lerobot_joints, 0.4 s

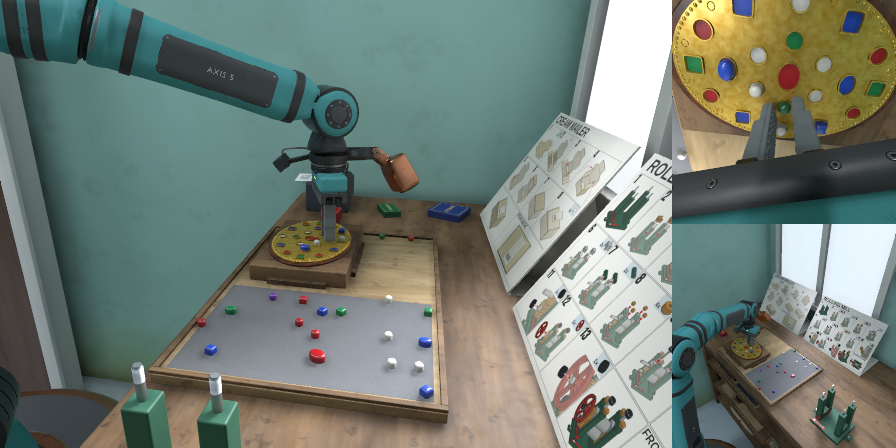R joints -54 4 105 0 71 12, 428 502 69, 0 0 -100, -67 74 0, 17. Camera 858 -190 389, -48 80 -35, 86 52 1
{"j1.pos": -53.8, "j2.pos": 3.8, "j3.pos": 105.1, "j4.pos": 0.1, "j5.pos": 70.8, "j6.pos": 11.8, "grip.pos": 16}

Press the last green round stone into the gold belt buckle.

{"j1.pos": -55.0, "j2.pos": 6.8, "j3.pos": 98.6, "j4.pos": 0.0, "j5.pos": 74.3, "j6.pos": 15.5, "grip.pos": 16}
